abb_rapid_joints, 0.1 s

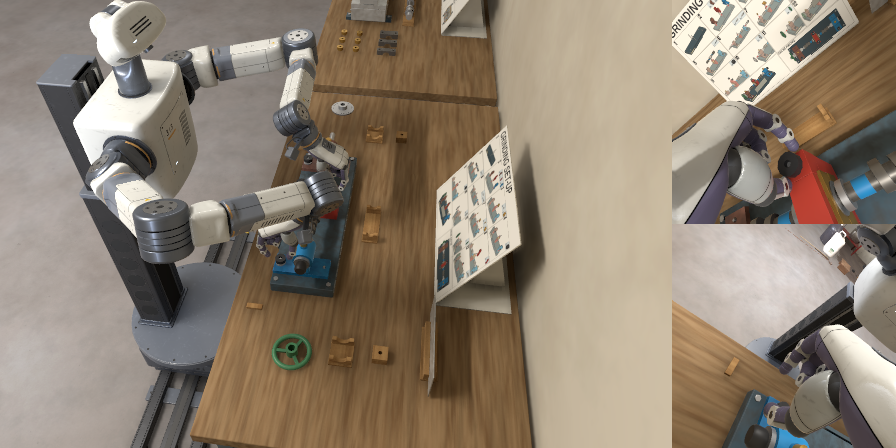R joints 119 45 -122 92 -46 108 42, 447 -280 182, 0 0 -100, -100 1 0, 22, tips 15 21 124, 15 72 125, 6 44 74, -10 40 66, -21 39 60. L joints 96 22 -91 109 59 -88 88, 534 0 152, 0 0 -100, -100 0 0, 11, tips 2 -28 124, 27 -64 125, 6 -44 69, -10 -42 62, -21 -41 56. Torso joints 636. Base. Camera 691 -1043 1145, -10 67 -74, 99 14 0
T_ROB_R: MoveAbsJ [119.0,44.7,-122.1,92.0,-45.7,107.8,41.7], vmax, fine, tool0;
T_ROB_R: g_MoveTo 22.0;
T_ROB_R: Set_thumb [14.5,21.0,124.2];
T_ROB_R: Set_index [15.5,72.3,125.5];
T_ROB_R: Set_middle [6.1,43.7,74.3];
T_ROB_R: Set_ring [-9.6,40.0,65.8];
T_ROB_R: Set_little [-21.4,39.2,59.9];
T_ROB_L: MoveAbsJ [95.8,21.8,-90.9,108.6,58.6,-87.6,87.8], vmax, fine, tool0;
T_ROB_L: g_MoveTo 11.1;
T_ROB_L: Set_thumb [1.8,-28.0,124.1];
T_ROB_L: Set_index [27.5,-64.0,125.4];
T_ROB_L: Set_middle [6.4,-44.3,68.9];
T_ROB_L: Set_ring [-9.7,-42.2,61.9];
T_ROB_L: Set_little [-21.2,-40.7,56.0];
Set_torso [636.0];
Set_base [0.0,0.0,0.0];

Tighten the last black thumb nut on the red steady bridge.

T_ROB_R: g_MoveTo 21.5;
T_ROB_R: Set_thumb [14.4,20.7,124.3];
T_ROB_R: Set_index [15.3,71.9,125.5];
T_ROB_R: Set_middle [6.1,43.9,74.5];
T_ROB_R: Set_ring [-9.7,40.2,65.3];
T_ROB_R: Set_little [-20.7,39.0,59.3];
T_ROB_L: g_MoveTo 17.9;
T_ROB_L: Set_thumb [14.8,-24.0,124.1];
T_ROB_L: Set_index [15.5,-67.0,125.3];
T_ROB_L: Set_middle [6.3,-44.4,68.2];
T_ROB_L: Set_ring [-9.7,-42.2,62.0];
T_ROB_L: Set_little [-21.5,-40.7,55.6];
